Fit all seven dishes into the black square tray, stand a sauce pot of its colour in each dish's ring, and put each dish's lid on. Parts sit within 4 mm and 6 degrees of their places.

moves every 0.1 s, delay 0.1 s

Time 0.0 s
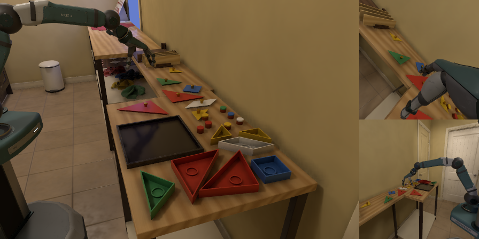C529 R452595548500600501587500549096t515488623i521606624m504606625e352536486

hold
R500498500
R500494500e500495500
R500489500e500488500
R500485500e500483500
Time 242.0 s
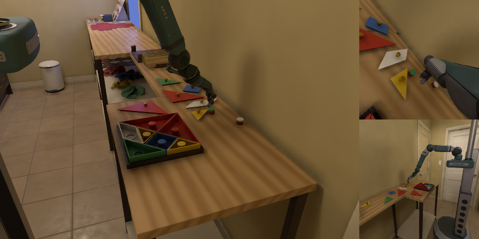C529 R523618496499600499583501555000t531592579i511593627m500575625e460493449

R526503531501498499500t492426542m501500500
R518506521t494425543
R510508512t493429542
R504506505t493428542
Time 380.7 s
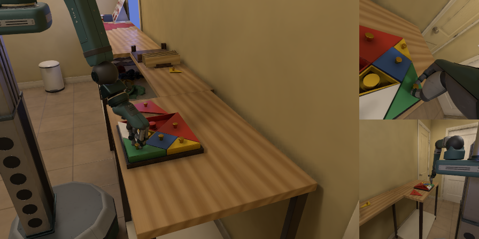C529 R466621424493600499582505442005t515532624i516559625m507545563e415486461

Rt501508498i501494498
Rt500503499i500498499
Rt500499500i500501500
Rt500497500i500503500
Rt500495500i500505500
Rt500493500i499509500m500499505
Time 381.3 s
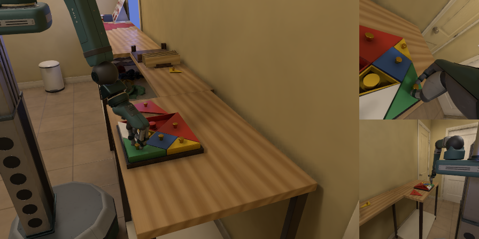C529 R466621424493600499582505442010t515529624i516562625m507545563e415486461

Rt500496500i499506500m500499504
Rm500500506
Rt501501500m499500506
Rm499500506
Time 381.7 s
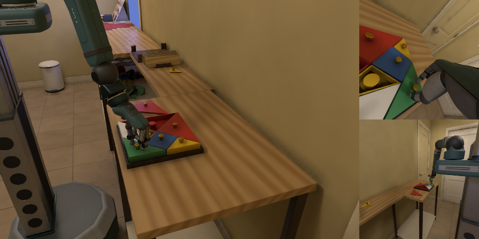C529 R466621424493600499582505442017t515525624i515568626m507544568e415486461

Rm500500505
Rm500500502
Rm500500501
R500498500
R500489500
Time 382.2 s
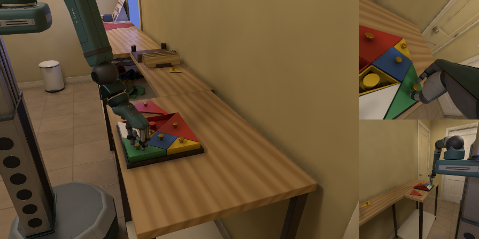C529 R466621424493600499582505442016t515525624i515569626m506543574e415486461

R500479503500499500500
R499479516498495501500
R498485531497490501500
R498493545495486502500
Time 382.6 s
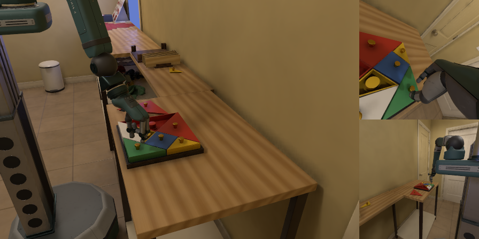C529 R466614427493600498583505445016t515525624i515569626m506543574e415479463

R498498555494482502500
R498501560494481502500
R498501561494480501500
R498501560494480501500
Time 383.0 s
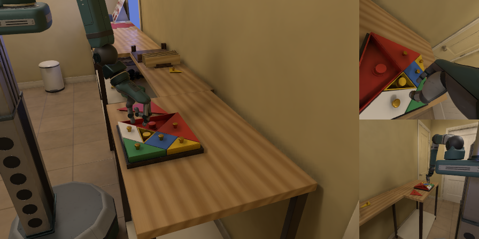C529 R464612449492599487594503467016t515525624i515569626m506543574e419473473

R498500560494479501500
R497500561494478501500
R497501561494478501500
R497501561494477500500
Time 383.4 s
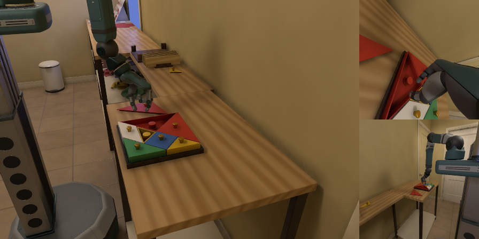C529 R462612477498596474600503503016t515525624i515569626m506543574e426472491

R497501561493477499500
R496501561493477499500
R496502560494477499500
R497505554495479499500
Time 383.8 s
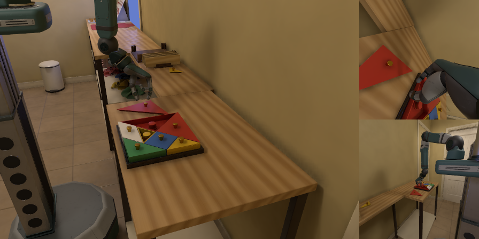C529 R461612502510593465593504537016t515525624i515569626m506543574e430472509

R497509545495483499500
R498515528498489499500
R499518512
R500512503
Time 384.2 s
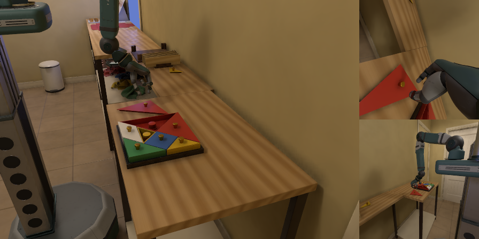C529 R460617517519591462583506556016t515525624i515569626m506543574e432479518

R500504501
R500500501500500500500
hold
hold
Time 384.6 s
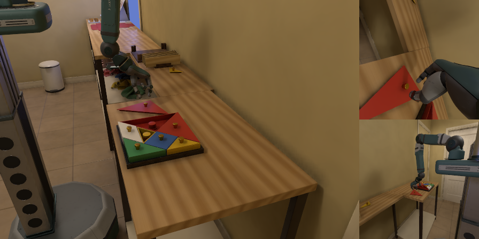C529 R460619518519591463583505556016t515525624i515569626m506543574e432480518

hold
R500510500
R500520500
R501522500
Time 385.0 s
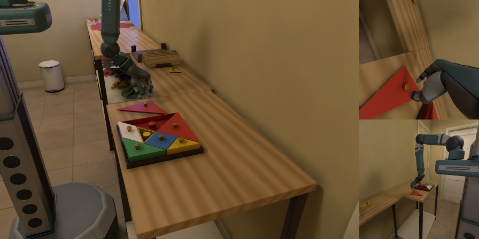C529 R460622518519591463583505556016t515525624i515569626m506543574e433484519

R501518500
R500510500
hold
hold
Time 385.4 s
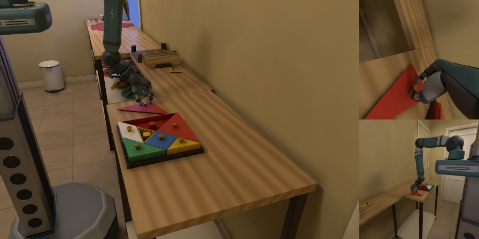C529 R460628518519591463583505556016t515525624i515569626m506543574e434489518

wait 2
Rt500505500i500494500
hold
Rt500505500i500494500
Rt500504500i501494500
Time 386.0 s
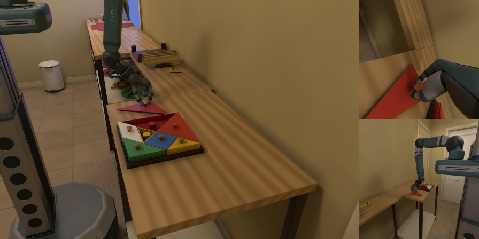C529 R460628518519591463583505556009t515530624i515564626m506543574e434489519

Rt500504500i501494500
Rt500502500i501494500
Rt500504499i501494498
Rt500510497i501490496m500500497
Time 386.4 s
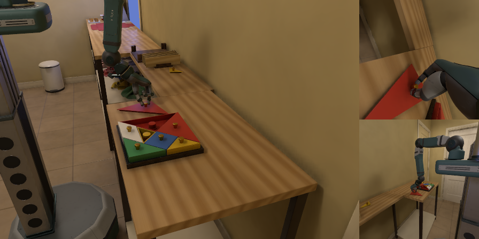C529 R460628518519591463583505556005t515531625i516559626m506543574e434489519

Rt501515495i502486494
Ri502487495m500500497
Rt501516495i502486495m500500497
Rt501515495m500500497
Rm500500497
hold
Rm500500497
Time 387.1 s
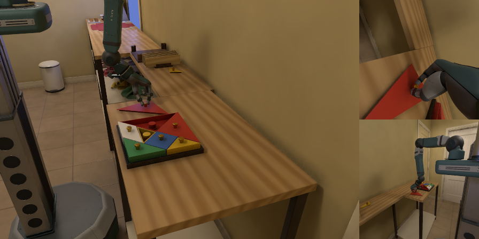C529 R460628518519591463583505556004t515532624i516559625m506544568e434489519

R500499500502503501500
R501499499507509503500
R502499498511516505500m500500497
R503499497515522507500
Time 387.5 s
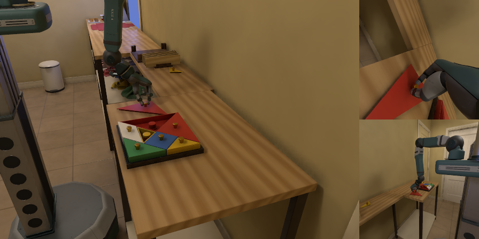C529 R460628518511595470589504545004t515532624i516559625m506544565e434488517

R503499497517526507500
R502499496518527505500t502515496m500501499
R500499496518528502500
R500499496518529500500
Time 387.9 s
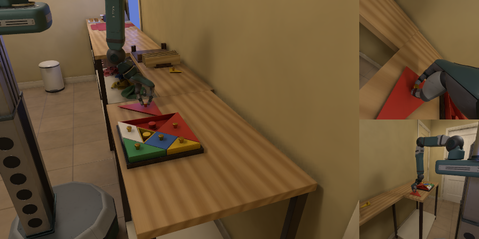C529 R460628517496600495600504507004t514532624i516559625m507545563e434486514

R499500496518529499500t504511497i502490497
R499501496518529497500t504507498i501494498
R498501496518527495500m500500501
R497501496517524493500
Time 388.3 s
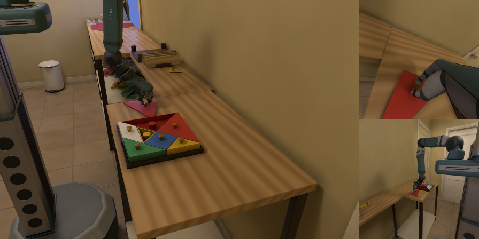C529 R460628517502598520595504470005t515532624i516559625m507545563e434487511

R498501497514520493500t503508498i501493498
R498501498511515495500t502507498
R498501498507510497500
R499501499503504498500m500500501
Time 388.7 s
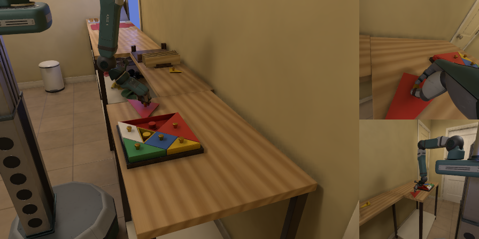C529 R460628516518591537584506445005t516532624i516559625m507545564e435492509

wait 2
Rt501505499i500495499
Rt500502500i500498500
Rt500499500i500501500
Rt500497500i500503500
Rt500495500i500505500
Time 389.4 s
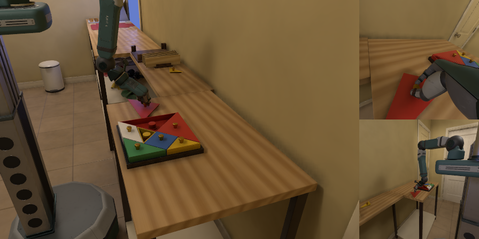C529 R460628516519591537583505445008t515531625i516561626m507545564e435493509

Rt500493500i499509500m500498503
Rt500496500i499506500m500500504
Rm500501505
Rm500500504
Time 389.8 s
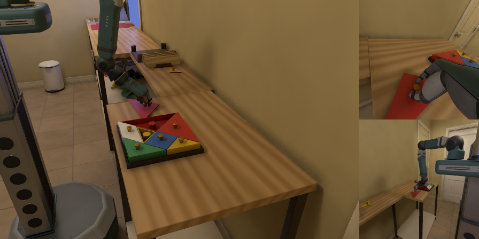C529 R460628516519591537583505445016t515525625i515568626m507544568e435493509

Rm500500503
hold
Rm499500502
hold
Rm500500502
Rm500500502
hold
R500500500496496500500
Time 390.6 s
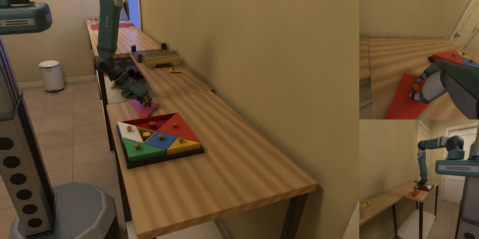C529 R460628516519591537583505445016t515525625i515569626m506544573e435493509

R500499501493491501500
R501499502492489501500
R501500501491489500500
R500500501491489500500
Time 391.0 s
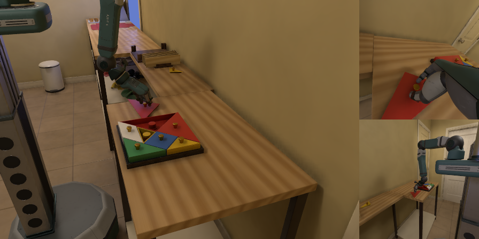C529 R460628517514594530590500456016t515525625i515569626m506544574e435492510

R500499502492490501500
R500499502492490501500
R501500501491489500500
R501500502491489500500
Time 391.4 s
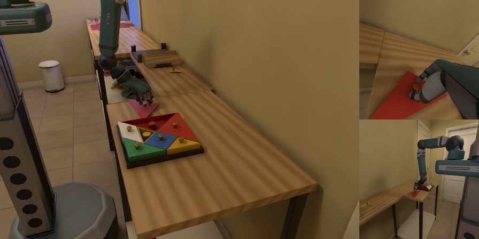C529 R460628517510598519596496471016t515525625i515569626m506544574e435491511

R500499502492489500500
R500499502492489500500
R500500502492489501500
R500500502492490501500
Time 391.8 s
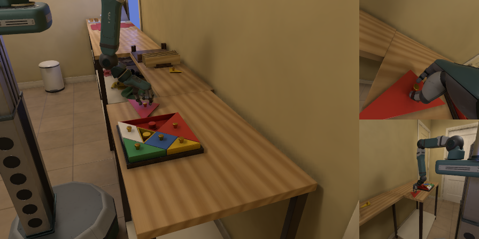C529 R460628517507599508599493488016t515525625i515569626m506544574e435490513

R500500501492490500500
R500500501492489500500
R500500502492489500500
R499500502492489500500
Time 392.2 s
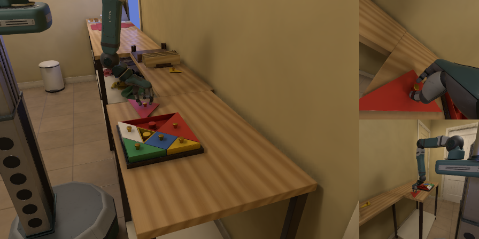C529 R460628517507600498600493503016t515525625i515569626m506544574e435489513

R499500502492489500500
R500500502492489500500
R500500501492489500500
R500500501492489500500
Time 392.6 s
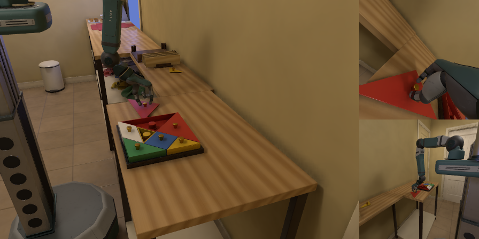C529 R460628517509598485597495523016t515525625i515569626m506544574e435489515

R499500502492489500500
R499501502492489500500
R499501501492489500500
R500500501492489500500
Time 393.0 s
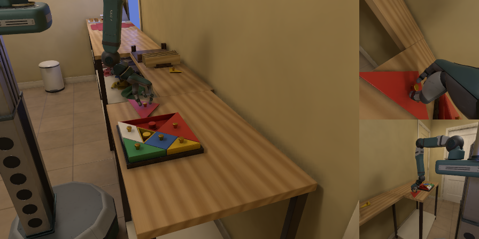C529 R460628517513596474592499539016t515525625i515569626m506544574e434489517

R499500501492489500500
R499500501492489499500
R499501501493491499500
R500501501496494500500
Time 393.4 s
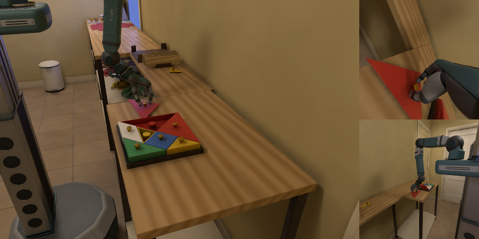C529 R460628517518592464585504553016t515525625i515569626m506544574e434489518

hold
R500499500
R500499500500500500500
R500500500t500506500i500493500
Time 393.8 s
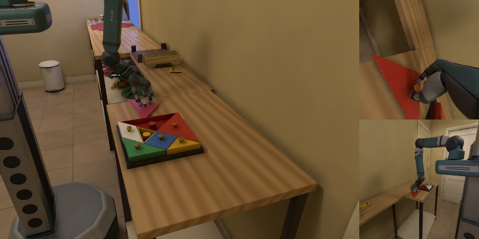C529 R460628518520591463583505556016t515525625i515569626m506544574e434489519

hold
Ri501493500
Rt500505500i501492500
Rt500505500i501493500
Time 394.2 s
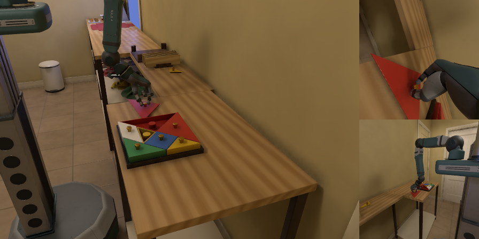C529 R460628518520591463583505556008t515530625i515562626m506544574e434489519

Rt500501500i500496499
Rt500506498i501492497m500500499
Rt501512496i502487495m500500497
Rt502516494i503486494
Rm500500497
Rt501517495i502485495m500500497
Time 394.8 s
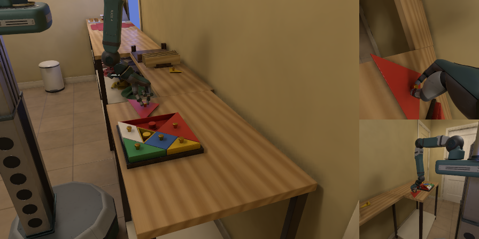C529 R460628518520591463583505556005t516532624i516558625m506544571e434489519

Rt501516496m500500497
Rm500500497
R500500500501501500500
R501500499505506502500i503484494m500500497
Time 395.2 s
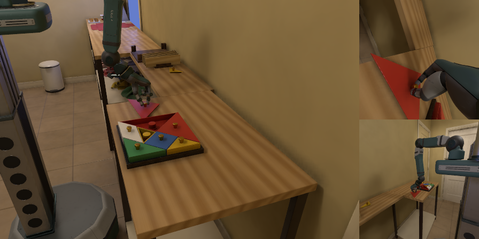C529 R460628518519591463583505556005t515532625i516558626m506544567e434489519

R501499498509512505500
R502499497513519507500
R503499497516524507500m500500497
R503499496518527505500
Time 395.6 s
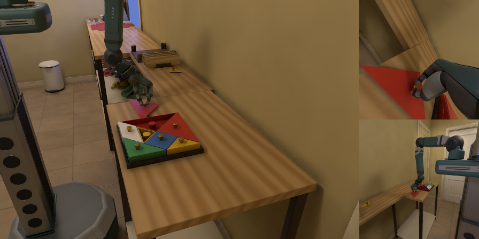C529 R460628517503597478594505533005t514531625i516558626m506544565e434486516

R502500496518528503500
R500500496518529502500t504514496i501488496m500501499
R499500496518529500500t505509497i500492497
R499500496518529498500t506508498i500494498
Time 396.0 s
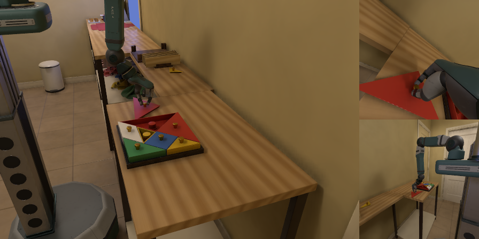C529 R460628517496600503600504496005t512532625i516558626m506545563e434486513

R498501496518528496500m500500501
R498501496517525494500t504509498i501493498
R498501496516523493500i501492498
R498501497513518494500t502511497i501491497
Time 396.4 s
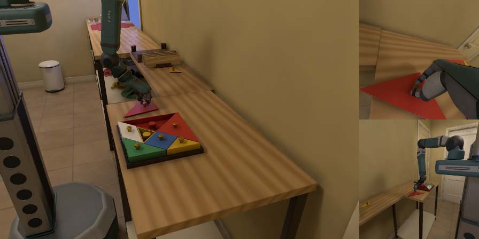C529 R460628517509595529590504458006t516531625i516559626m506545563e434489511

R498501498509512495500t501508498i501493498
R499501499505506497500
hold
hold
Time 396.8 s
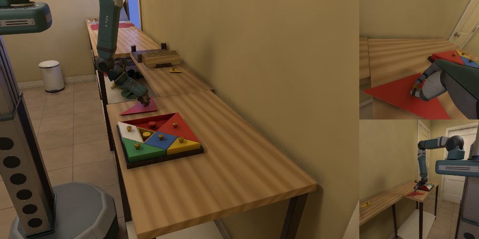C529 R460628516519591538583505445006t516531625i516559626m506545563e435493509

Rt501506498i501494498
Rt500502500i500498500
Rt500499500i500501500
Rt500497500i499503500
Rt500495500i499505500
Rt500492499i499511499m500499505
Rt500496500i500508499m500500504
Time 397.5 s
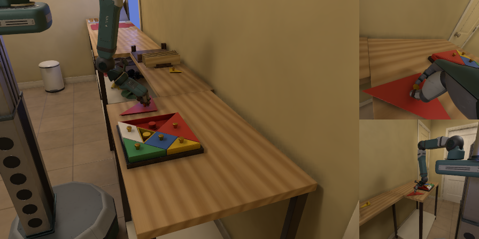C529 R460628516519591538583505445014t515526625i515565626m506545565e435493509

Rt500499500i500504500m500499507
Rm500501504
Ri500499500m500500502
Rt500501500m500500502
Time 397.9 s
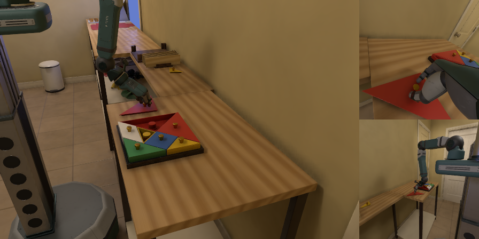C529 R460628516519591538583505445017t515525625i515569626m506545571e435493509

Rm500500502
hold
R500500500499499500500m500500502
R500500500496495501500
R501499501493492502500
R501499502492490502500m500499501
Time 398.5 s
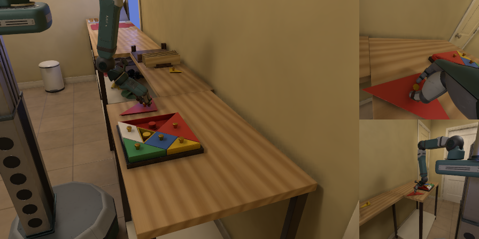C529 R459628516517592535586504449016t515525625i515568625m507544573e435492510

R500500502492489502500
R500499501492489502500
R501499501492489502500
R501499502492489502500
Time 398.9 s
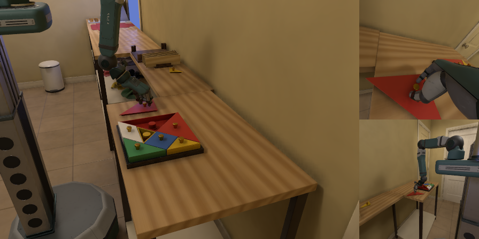C529 R459628516509596525593501463016t515525625i515568625m507543574e435490511

R501500502492488502500
R500500502492489502500
R500499502492489502500
R500499502492488502500
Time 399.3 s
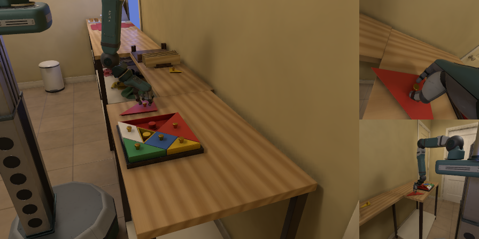C529 R459628517504599515597500478016t515525625i515568625m507543574e434489511

R501500502492489502500
R501500501492489502500
R500500501492489502500
R500499502493489502500
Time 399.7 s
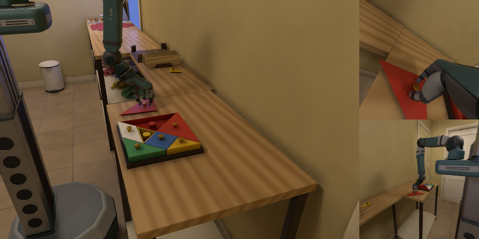C529 R459628517499600501600501497016t515525625i515568625m507543574e434487513

R500500502493488502500
R500500502493488501500
R500500502493489501500
R500500501496494501500
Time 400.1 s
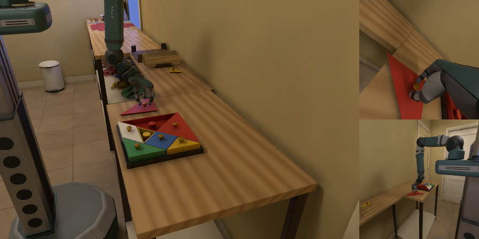C529 R459628517497599490599504515016t515525625i515568625m507543574e434486515

hold
hold
R500489500500500500500
R500479500
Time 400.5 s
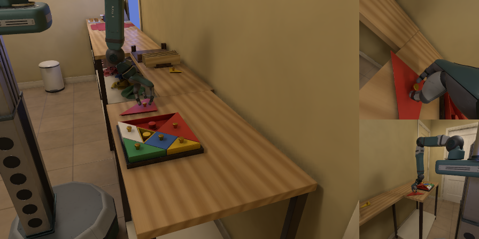C529 R459628517497599488598505518016t515525625i515568625m507543574e433484515

R500477500
R500480500
R500488500
hold
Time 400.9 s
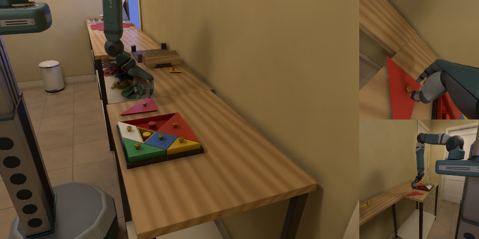C529 R460618517497599487598505518016t515525625i515568625m507543574e431476515

hold
hold
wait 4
R501511500
R501522500
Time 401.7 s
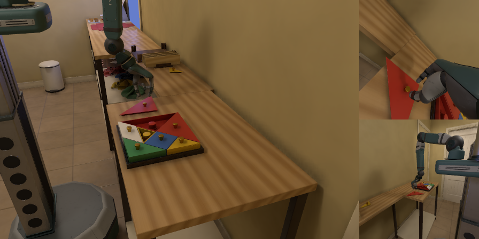C529 R460620517497599487598505518016t515525625i515568625m507543574e432478515

R501524501
R500519501
R500511500
hold
